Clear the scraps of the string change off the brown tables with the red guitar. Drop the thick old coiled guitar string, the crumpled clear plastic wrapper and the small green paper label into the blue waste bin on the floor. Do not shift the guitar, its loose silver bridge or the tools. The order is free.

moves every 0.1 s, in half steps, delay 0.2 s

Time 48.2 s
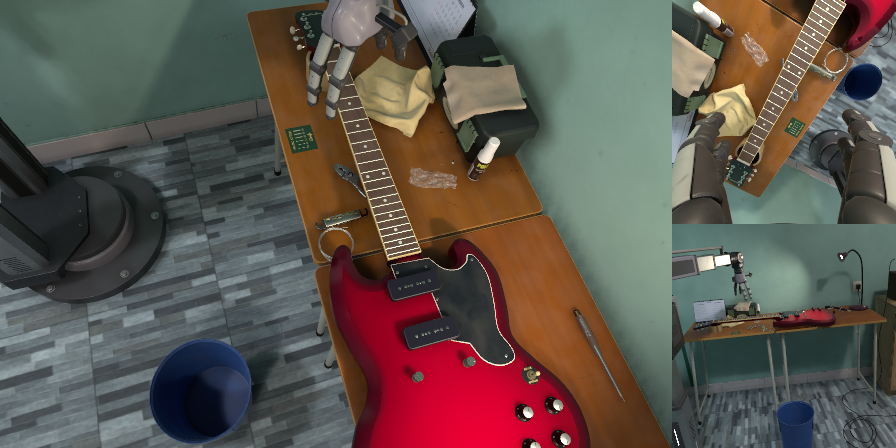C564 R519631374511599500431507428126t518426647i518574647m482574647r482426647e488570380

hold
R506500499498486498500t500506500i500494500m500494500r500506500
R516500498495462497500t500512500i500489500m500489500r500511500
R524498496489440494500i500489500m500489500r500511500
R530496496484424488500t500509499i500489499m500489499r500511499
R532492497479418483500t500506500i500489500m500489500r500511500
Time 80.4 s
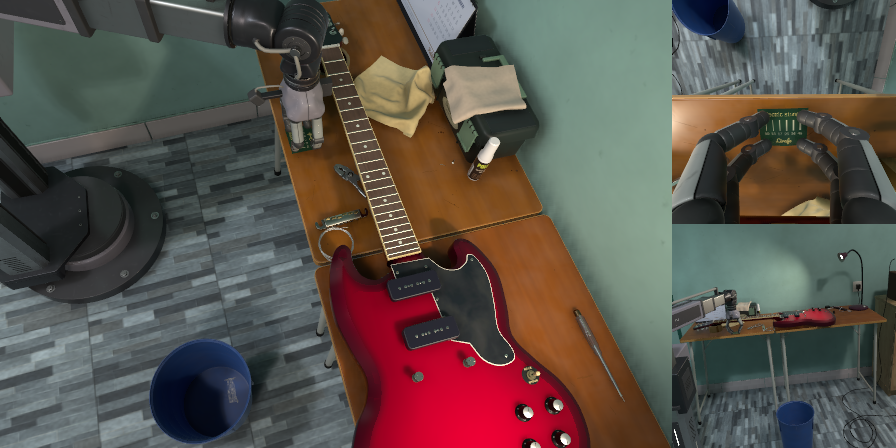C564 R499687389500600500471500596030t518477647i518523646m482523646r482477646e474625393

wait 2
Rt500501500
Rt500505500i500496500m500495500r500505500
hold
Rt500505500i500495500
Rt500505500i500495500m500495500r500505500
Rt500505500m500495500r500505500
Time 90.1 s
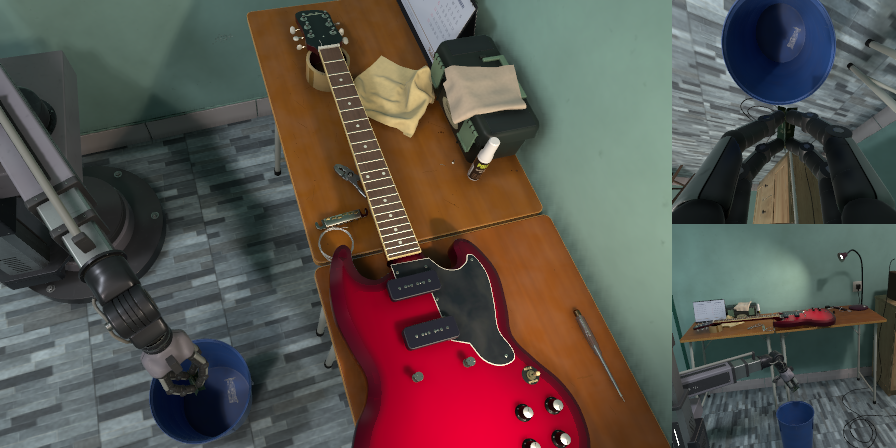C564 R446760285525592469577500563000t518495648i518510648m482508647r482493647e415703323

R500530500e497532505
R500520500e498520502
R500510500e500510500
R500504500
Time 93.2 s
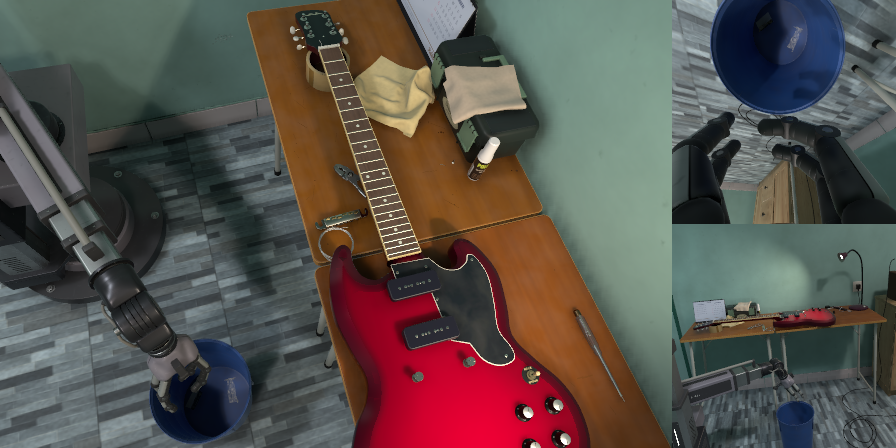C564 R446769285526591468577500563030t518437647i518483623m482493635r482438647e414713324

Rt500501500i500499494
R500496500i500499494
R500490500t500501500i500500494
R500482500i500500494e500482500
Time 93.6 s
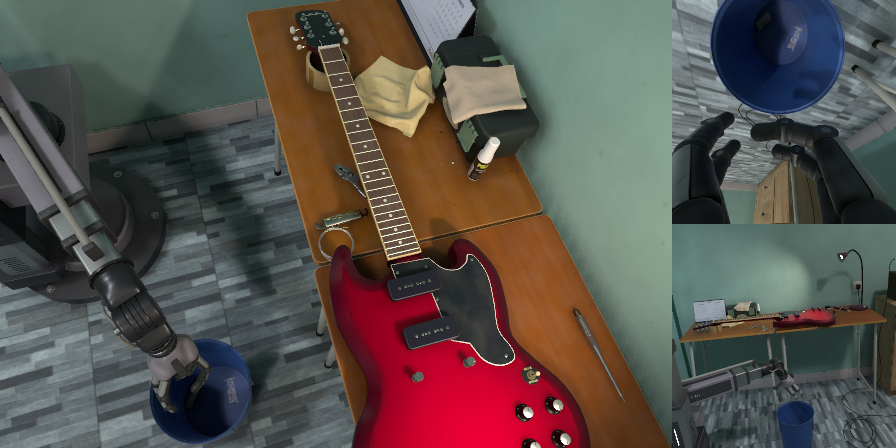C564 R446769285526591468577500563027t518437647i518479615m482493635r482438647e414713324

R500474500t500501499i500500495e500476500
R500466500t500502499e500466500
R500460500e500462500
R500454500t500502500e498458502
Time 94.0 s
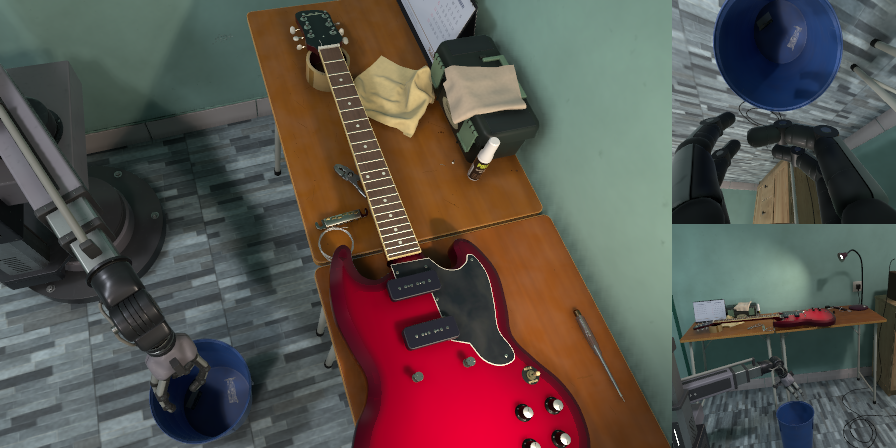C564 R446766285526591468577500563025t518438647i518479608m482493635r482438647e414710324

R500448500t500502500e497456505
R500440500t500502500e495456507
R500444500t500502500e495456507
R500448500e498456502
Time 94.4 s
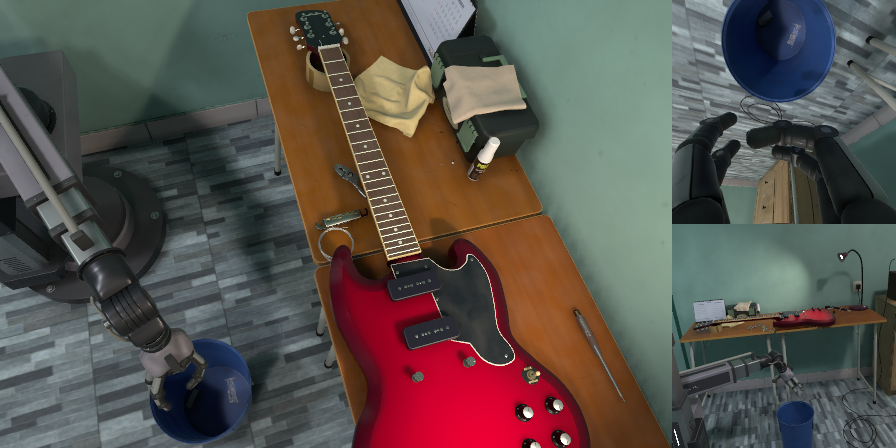C564 R446756285527591467577500563023t518440646i518479607m482493635r482438647e414700324

R500446500t500502500e500456502
R500446500e498456502
R500444500t500501499e498456502
R500446500t500501499e498456502
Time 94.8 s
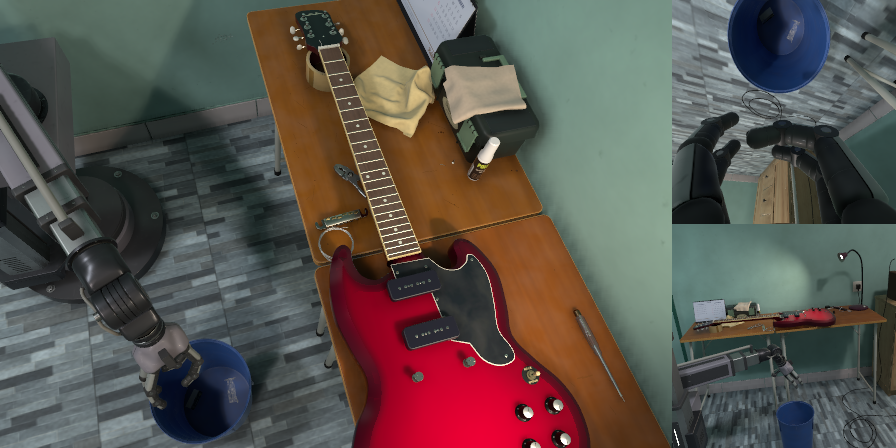C564 R446746284527590467577500563021t518442646i518479607m482493635r482438647e413690324

R500446500t500501499e498456502
R500444500e498456502
R500448500t500498501e500456500
R500448500t500498501e500456500
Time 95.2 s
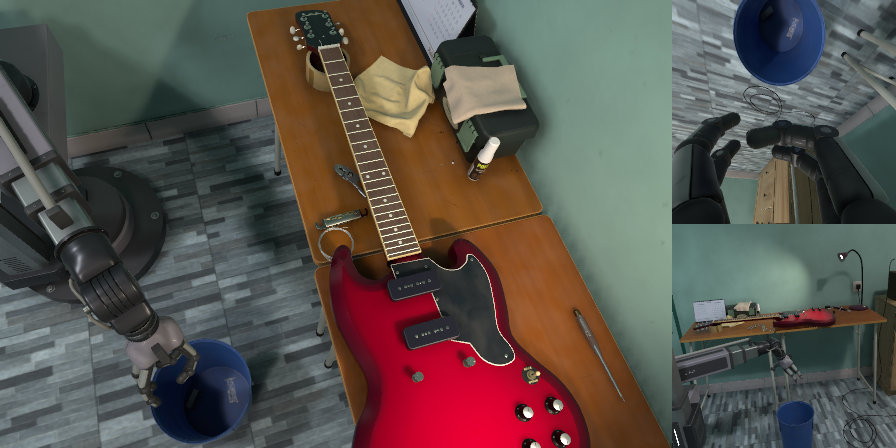C564 R446736284527590467577500563019t518444645i518479607m482493635r482438647e413680324

R500446500e500456502
R500446500e498456502
R500446500e498456502
R500446500t500501500e498456502
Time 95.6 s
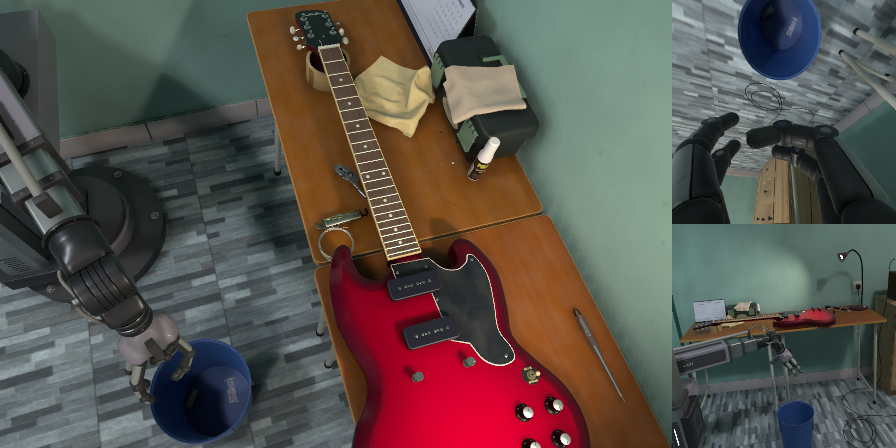C564 R446726284527590467577500563021t518442646i518479607m482493635r482438647e413670324

R500446500e498456502
R500448500e498458502
R500444500t500501499e498456502
R500446500e498456502
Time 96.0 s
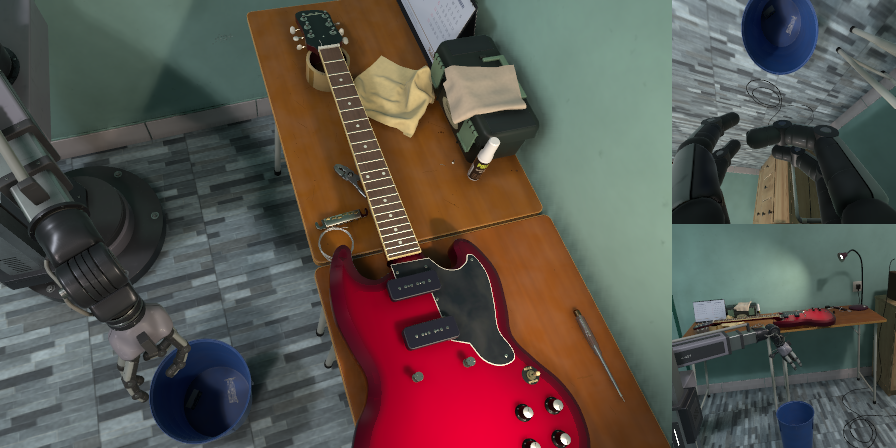C564 R446716284527590467577500563020t518443646i518479607m482493635r482438647e413660324

R500446500t500501499e498456502
R500444500t500501500e498456502
R500448500t500501500e498456502
R500448500e500456502
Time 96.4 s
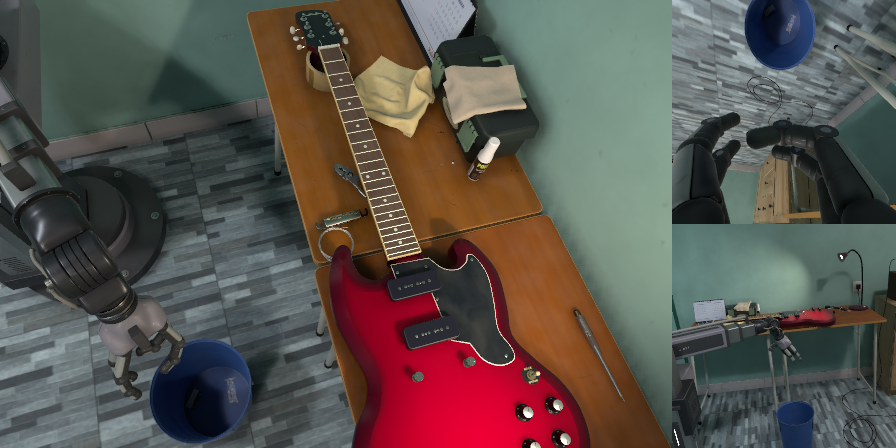C564 R446707284527590467577500563019t518444645i518479606m482493635r482438647e413650324

R500446500e498458502
R500446500e498456502
R500448500e500456500
R500452500e502456498
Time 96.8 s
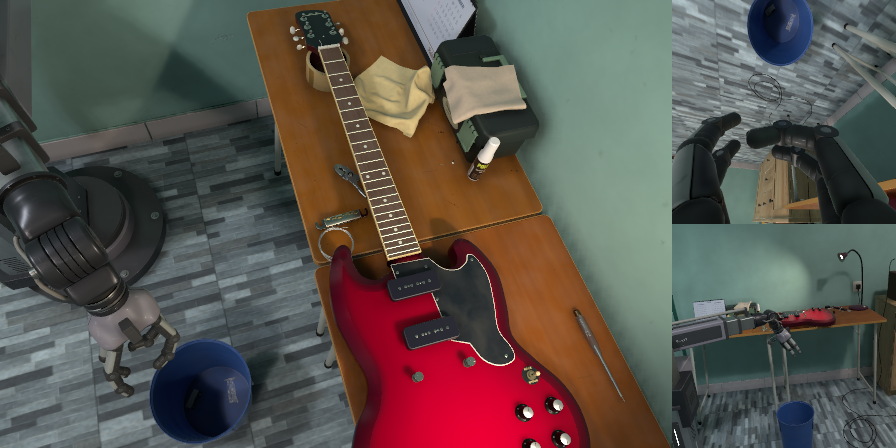C564 R446696284527590467577500563018t518445645i518479606m482493635r482438647e413640324

R500460500e503458495
R500470500e504468497
R500480500e500480500
R500490500
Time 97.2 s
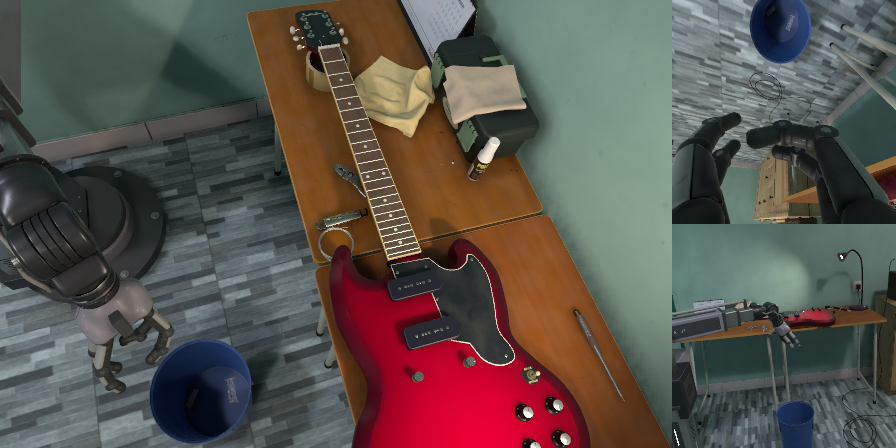C564 R446686285526591468577500563018t518445645i518479606m482493635r482438647e414630324

hold
hold
R524502523504498497500
R547504548509498495500
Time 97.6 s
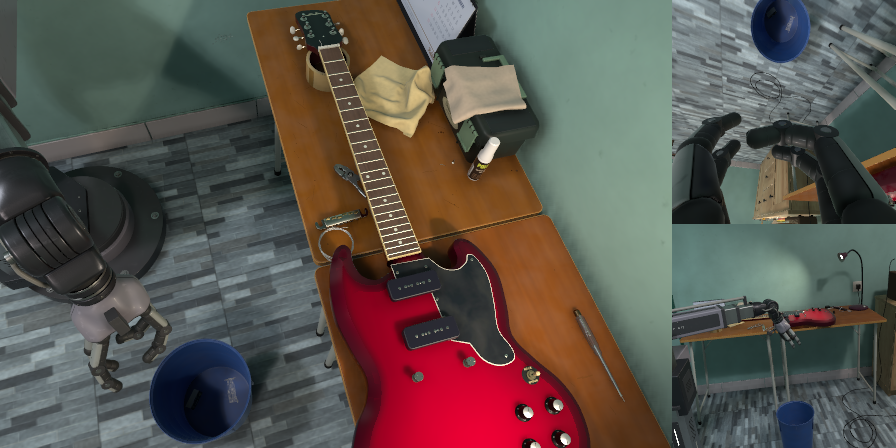C564 R446684285526591468577500563018t518445645i518479606m482493635r482438647e414628324

R568506567515498494500
R582506579519496493500
R591506584521496493500
R591504586521498495500
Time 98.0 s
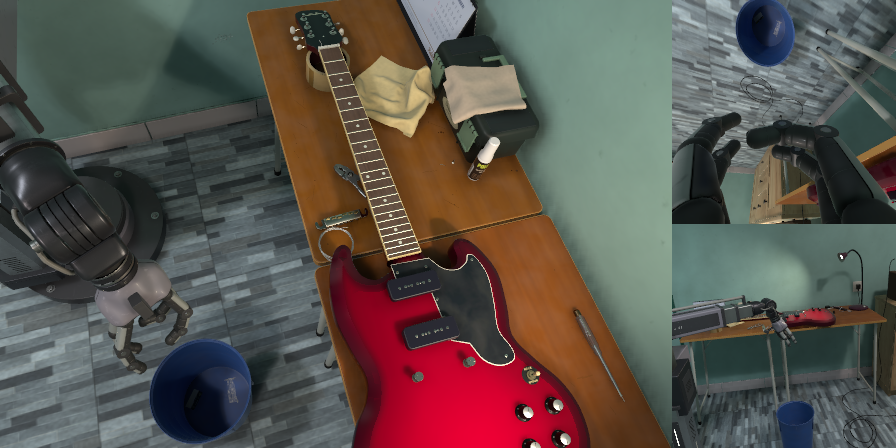C564 R455684294529592474577494564018t518445645i518479606m482493635r482438647e420628328

R591504582524500496500
R595504579526502496500
R596502573528504498500
R600500574532506499500
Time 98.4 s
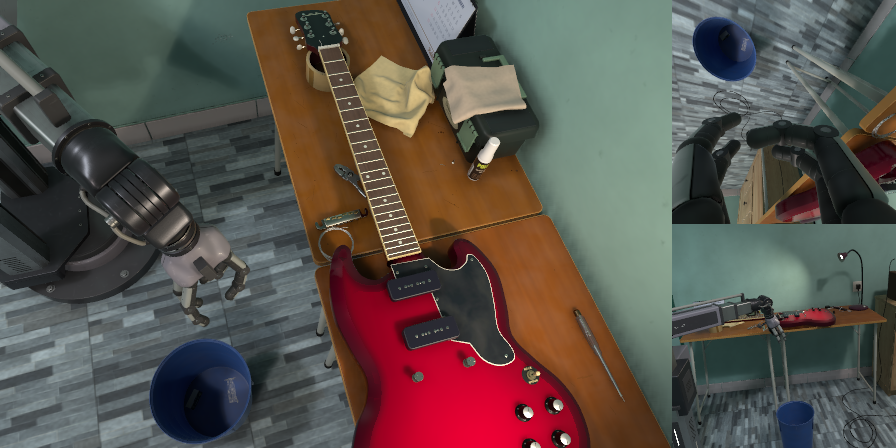C564 R473685310533594487575483563018t518445645i518479606m482493635r482438647e436628335

R601498566535510503500
R604496561533512505500
R592496545521506505500
R573496532510498502500
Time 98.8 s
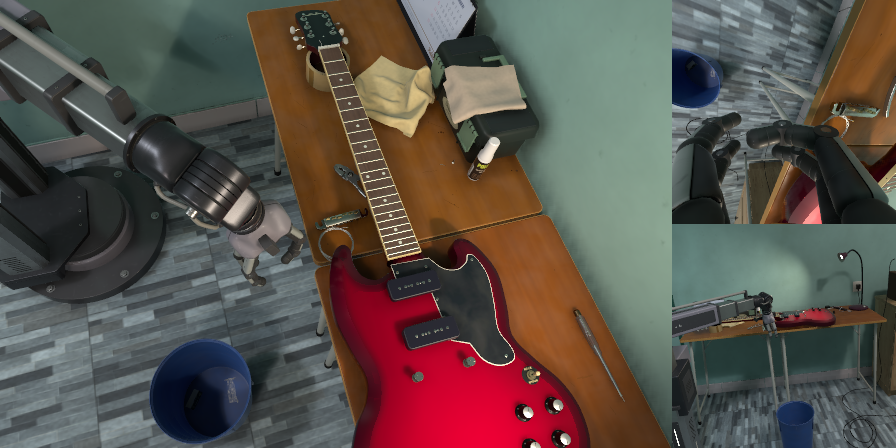C564 R497686329533594509579468553018t518445645i518479606m482493635r482438647e456628337

R541498516
hold
hold
hold
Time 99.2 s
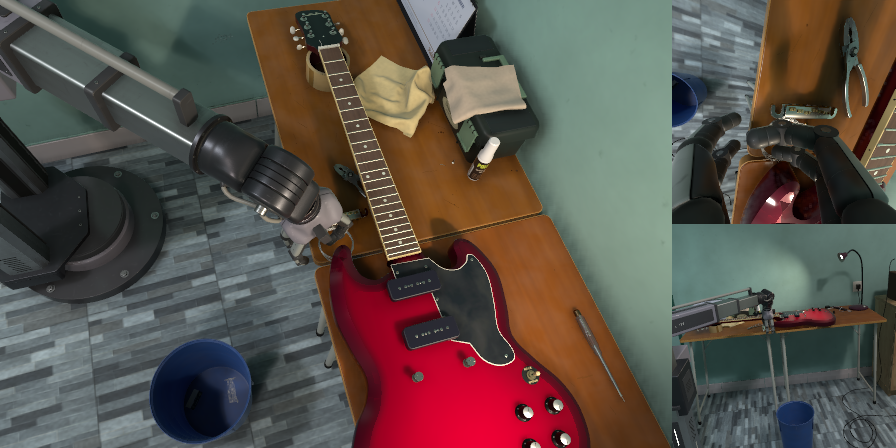C564 R513685336530594518580465548018t518445645i518479606m482493635r482438647e472628338

hold
R500500500
hold
R500502500
R500504500
R500504500
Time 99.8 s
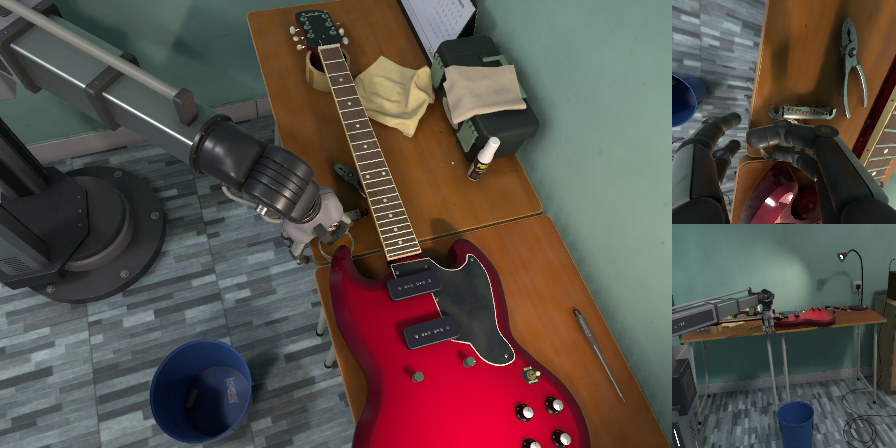C564 R512685337531593518580464548018t518445645i518479606m482493635r482438647e472628338

R500506500
R500508500
R500510500
R500508500
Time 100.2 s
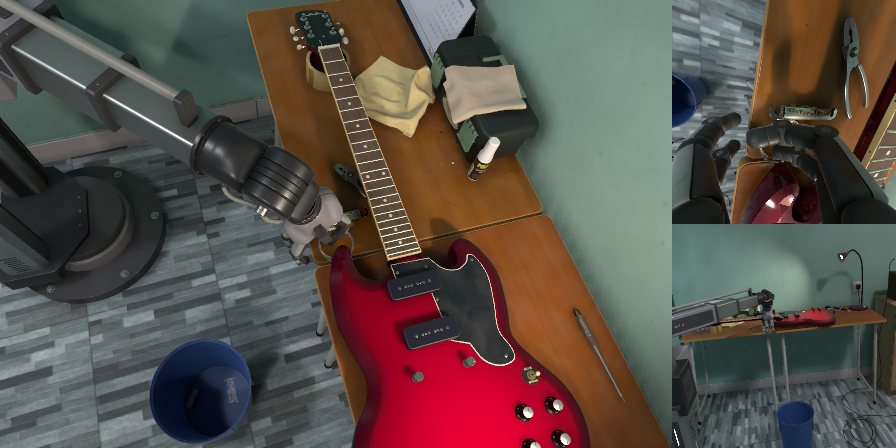C564 R512686337531593518580464548018t518445645i518479606m482493635r482438647e472629338

R500508500
R500508500
R500508500
R500508500
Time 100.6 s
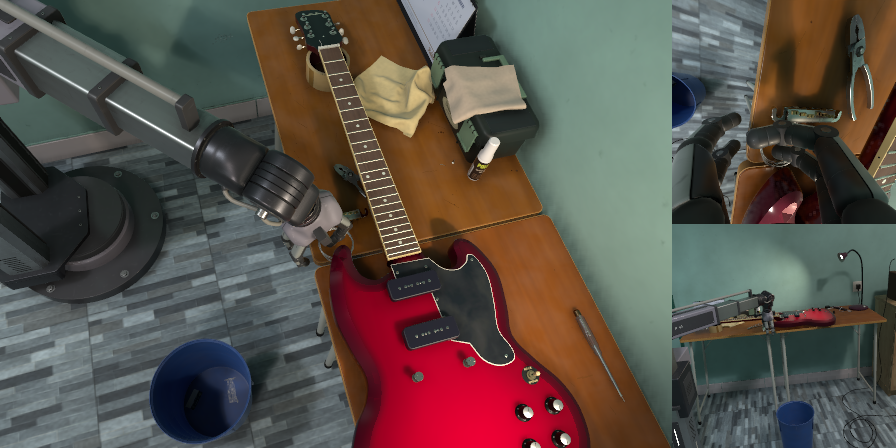C564 R512688337531593518580464548018t518445645i518479606m482493635r482438647e472630338

R500506500
R500500500
hold
Rm500499501
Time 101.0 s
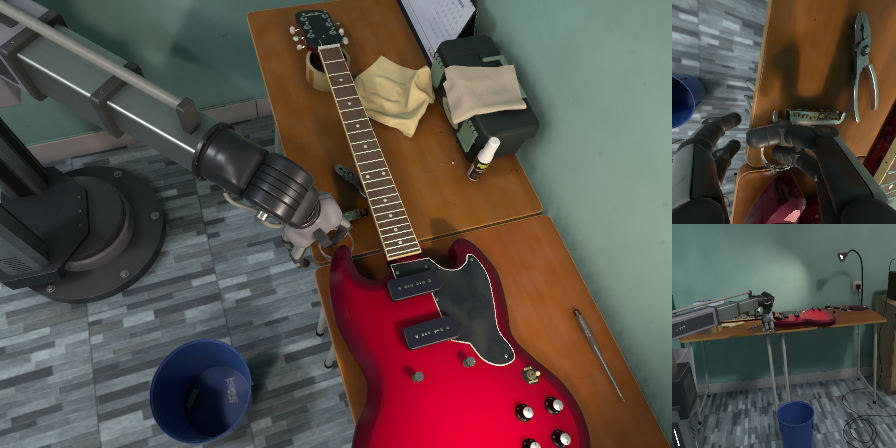C564 R512689337531593518580464548018t518445645i518479606m482493634r482438647e472632338

Rm500499501
hold
R498500498
R491500495m500500501
R483500492
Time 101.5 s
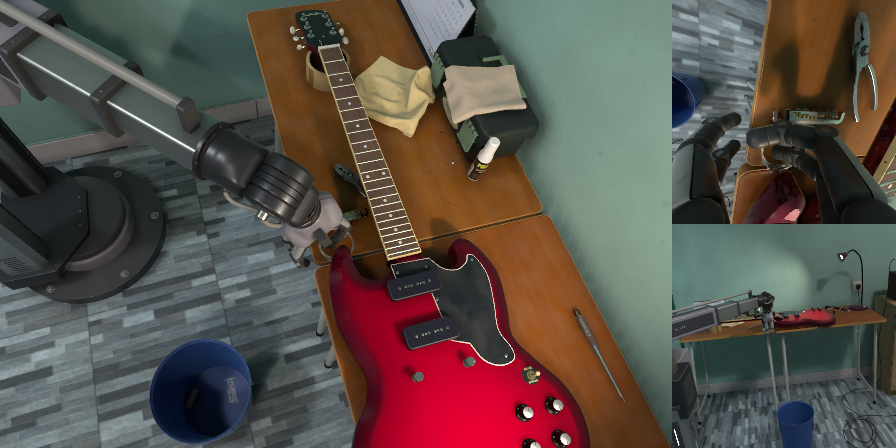C564 R512689337531593518580464548018t518445645i518479606m482493635r482438647e472632338

R478500489m500499500
R476500489m500498499
R476500489m500497498
R476500489m500496497
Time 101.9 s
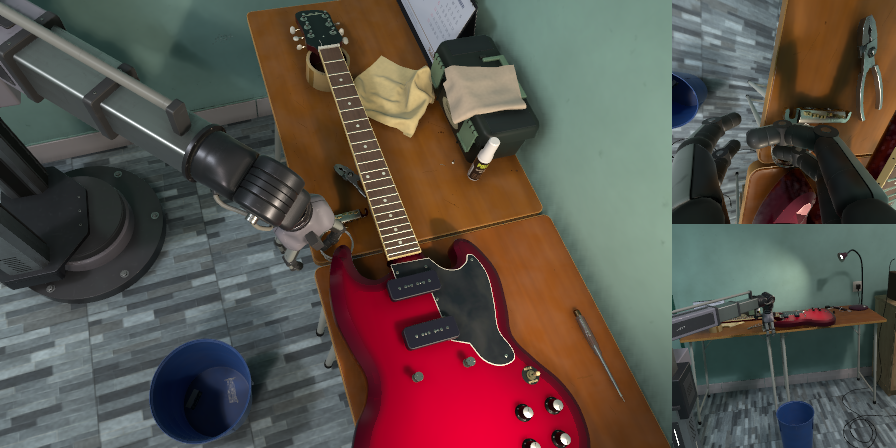C564 R509689335531593518580464548018t518445645i518479606m482494635r482438647e469632337

R478500489m500496497
R480500489m500498498
R487500494m500501501
Rm500502502
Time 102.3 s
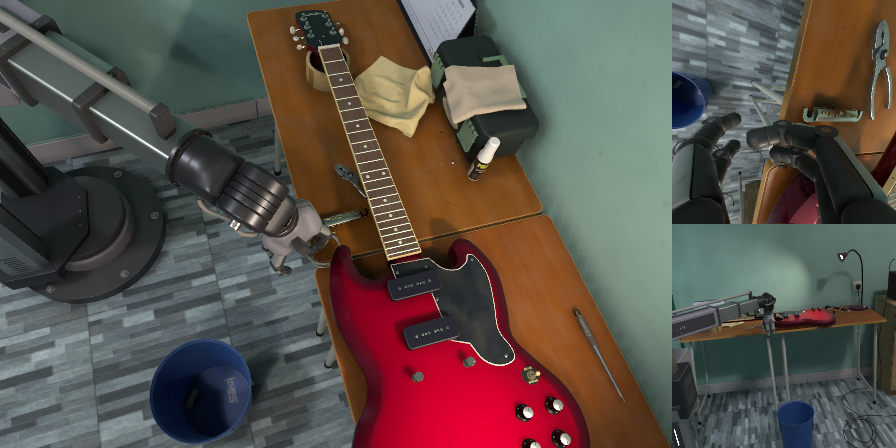C564 R504689333531593518580464548018t518445645i518479606m482491633r482438647e465632335

hold
Rm500502501
hold
hold
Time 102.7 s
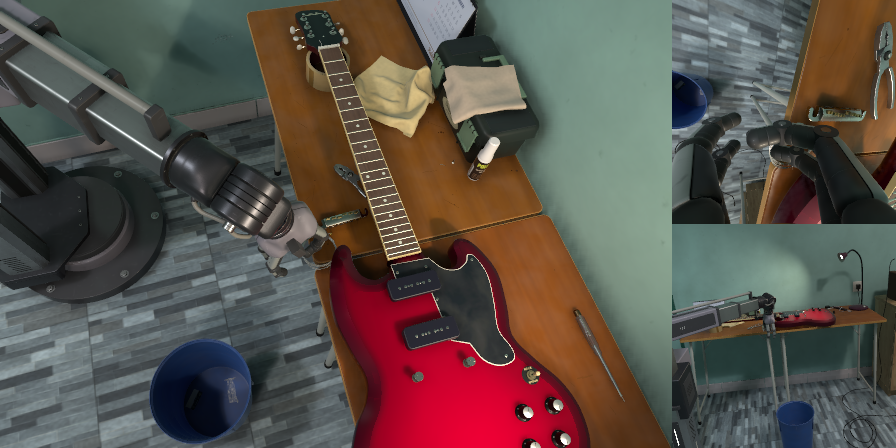C564 R503689332531593518580464548018t518445645i518479606m482492634r482438647e463632335

hold
hold
hold
Rr500511501
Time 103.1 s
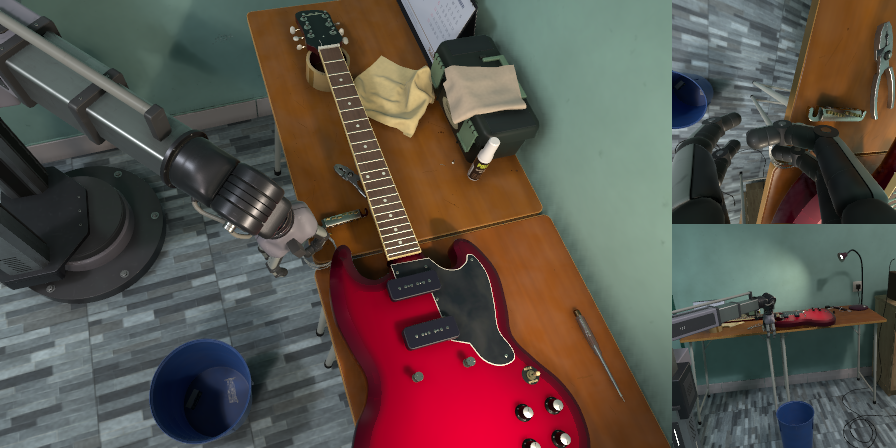C564 R503689332531593518580464548018t518445645i518479606m482493634r482438647e463632335

Rr500521502
Rr500521502
Rr500519501
Rr500517500
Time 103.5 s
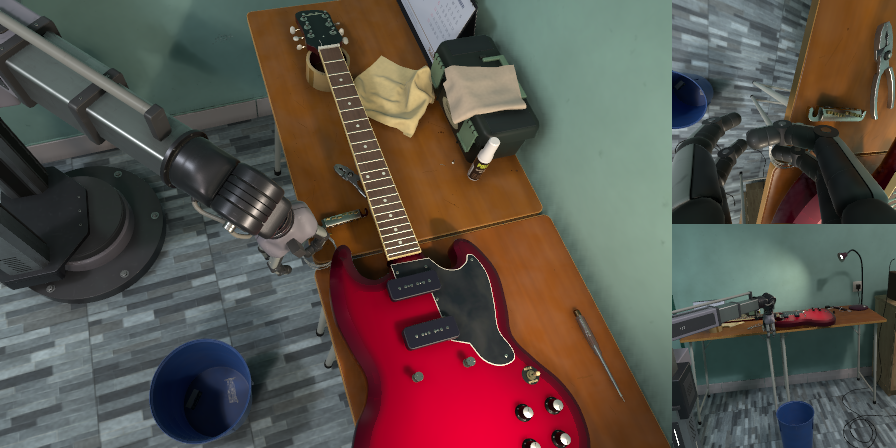C564 R503689332531593518580464548018t518445645i518479606m482493634r482450648e463632335

Rr500516500
Rr500515500
Rt500499500r500515499
Rr500515498
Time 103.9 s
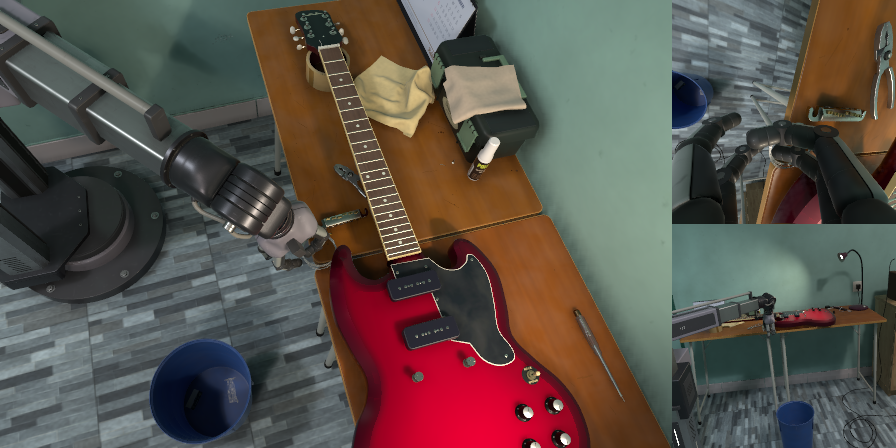C564 R503689332531593518580464548018t518445645i518479606m482493634r482470649e463632335

Rt500499500r500512498
Rt500499500
hold
Rt500499501
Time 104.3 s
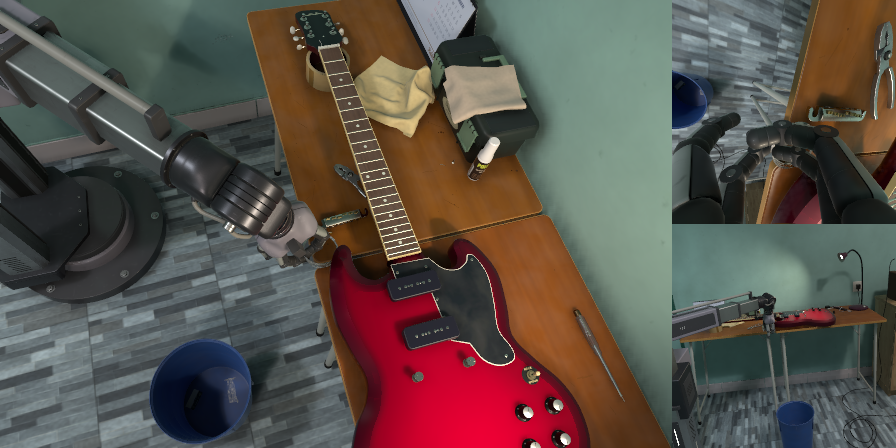C564 R503689332531593518580464548019t518444645i518479606m482494635r482484647e463632335

Rt500499501
Rt500499501
Rt500499500
Rt500499500
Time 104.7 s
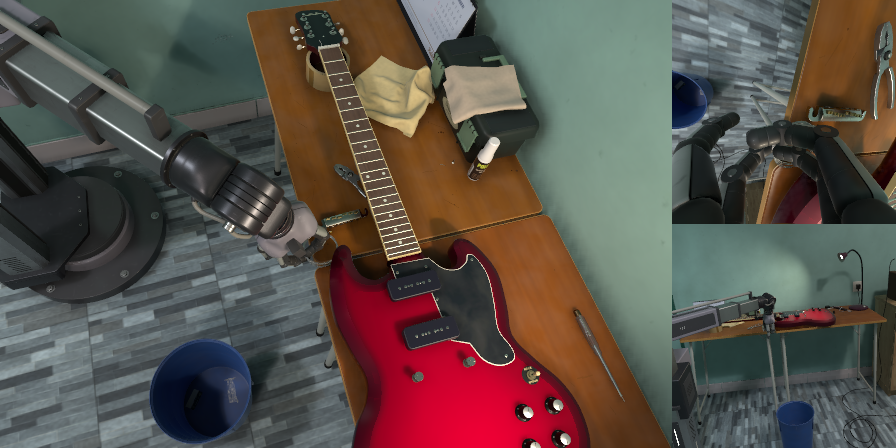C564 R503689332531593518580464548020t518443646i518479606m482494635r482485647e463632335

hold
hold
hold
hold
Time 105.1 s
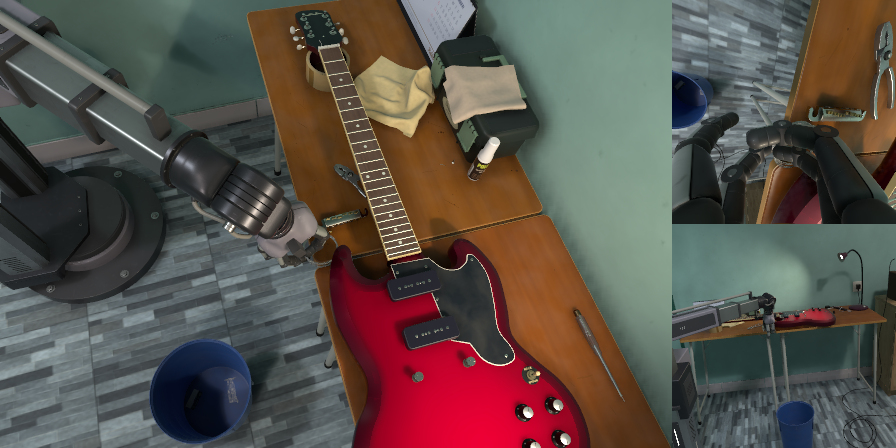C564 R503689332531593518580464548021t518442646i518479606m482494635r482485647e463632335

hold
R468500489496500499500
R431502474492500497500
R403502460479496497500
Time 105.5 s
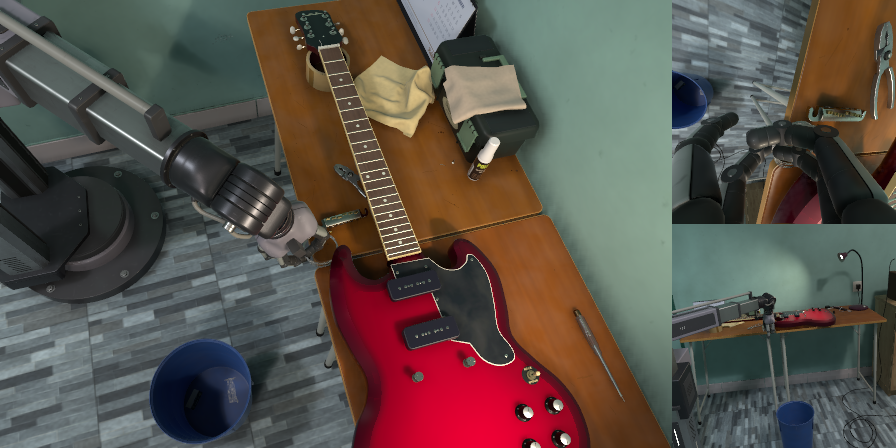C564 R502689332531593518580464548021t518442646i518479607m482494635r482485647e463632335

R393502447469492496500
R385500436465492497500
R390500427465494499500
R400500424468496503500
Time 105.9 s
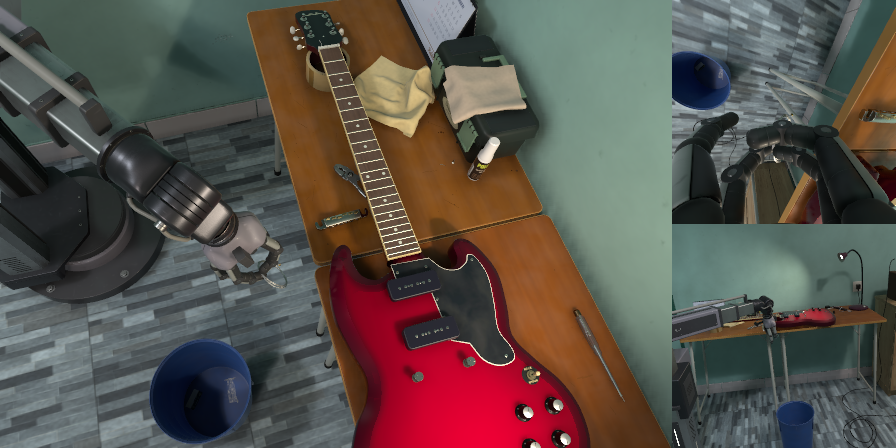C564 R481689321533594503577471557021t518442646i518479606m482494635r482486647e444632335

R401496420470498504500
R400494414473502506500
R409494414475502508500
R424494424477502509500
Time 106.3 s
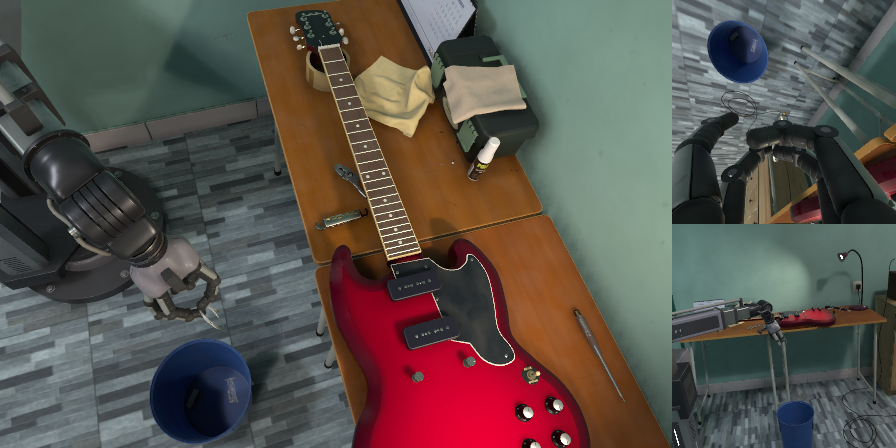C564 R458689304532593482576486564021t518442646i518479606m482494635r482486647e423632333

R441494440483502509500
R469496466491502505500
hold
hold
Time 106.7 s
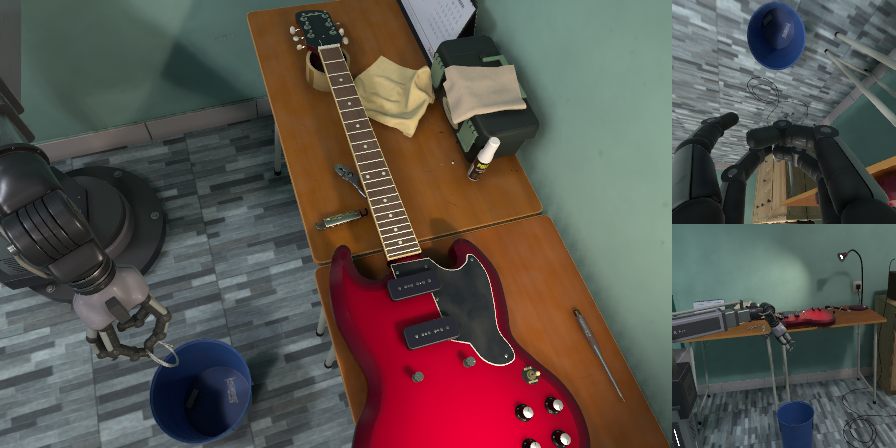C564 R443688289527591469577499564021t518442646i518479606m482494635r482486647e411632328

hold
hold
hold
hold
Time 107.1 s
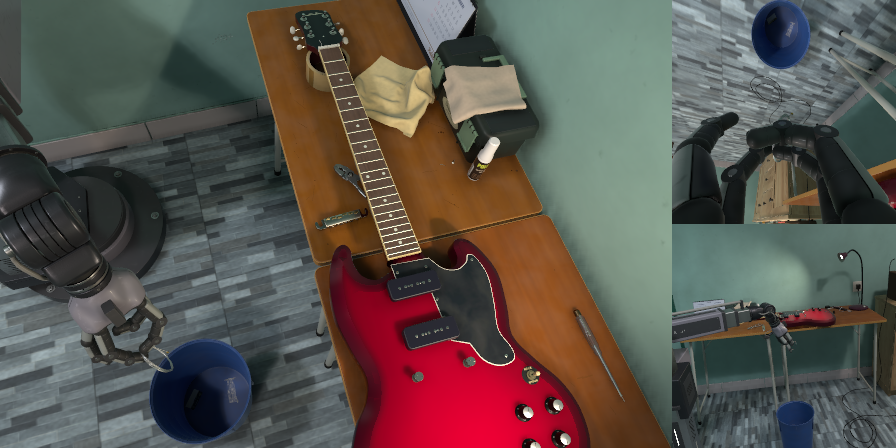C564 R443688288526591468577500563021t518442646i518479606m482494635r482486647e411632327

hold
hold
hold
hold
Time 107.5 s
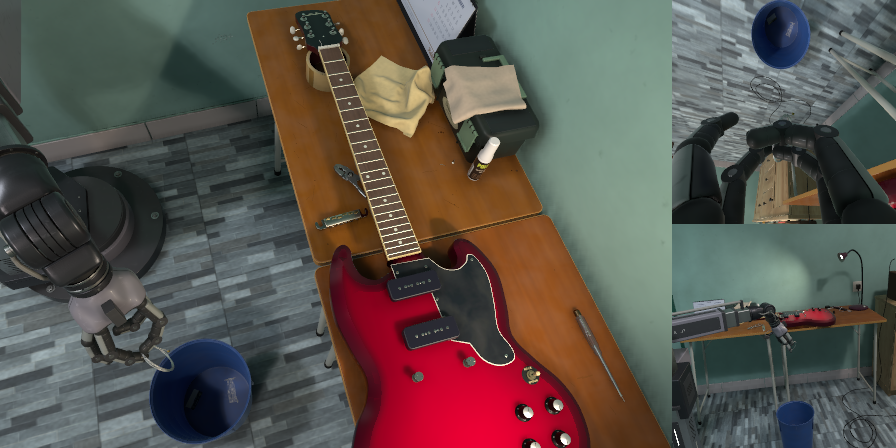C564 R443688288526591468577500563021t518442646i518479606m482494635r482486647e411632327

hold
hold
hold
R500504500
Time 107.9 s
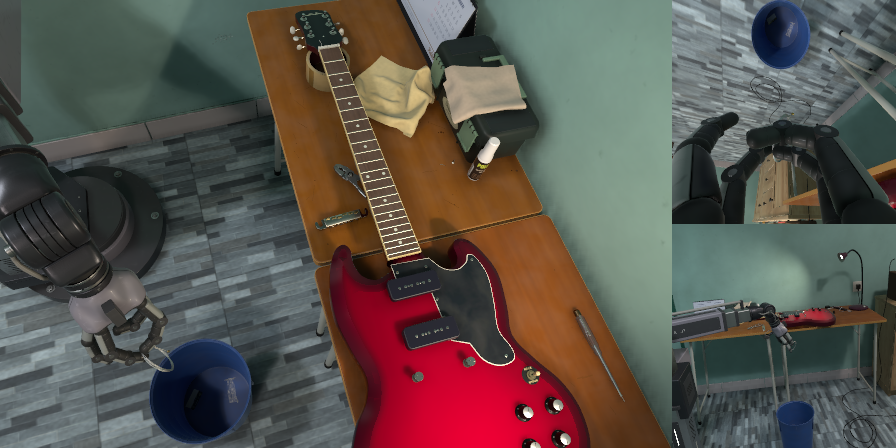C564 R443688288526591468577500563021t518442646i518479606m482494635r482486647e411632327

R500510500
R500516500e500516500
R500522500e500522500
R500530500e500530500
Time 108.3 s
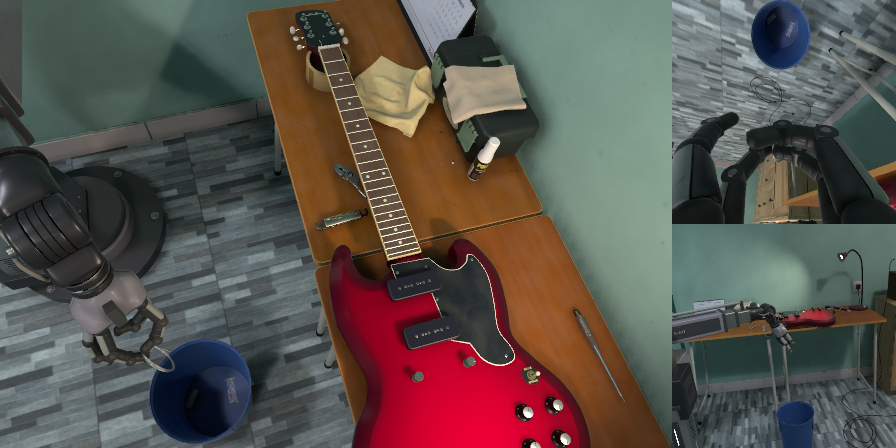C564 R443689288526591468577500563021t518442646i518479606m482494635r482486647e411633327

R500536500e500536500
R500542500e502540500
R500548500e502542498
R500554500e503544495
